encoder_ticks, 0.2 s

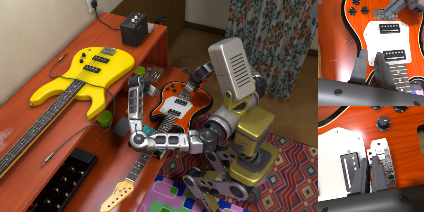R joints 84 40 -78 128 -114 88 -108, 412 -77 94, 44 17 -88, 26 -96 -6, 5. L joints 90 45 -67 94 -63 82 -40, 459 102 211, -1 -63 -77, -100 3 -1, 14. Torso joints 219. Base. Camera -360 962 1368, 47 -50 -73, -75 -66 -3
2998,2498,1165,3504,746,3046,817,5,3071,2564,1284,3117,1332,2984,1596,14,219,0,0,2048

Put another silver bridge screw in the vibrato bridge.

2997,2490,1157,3506,732,3053,829,0,3071,2564,1284,3117,1332,2984,1596,14,219,0,0,2048
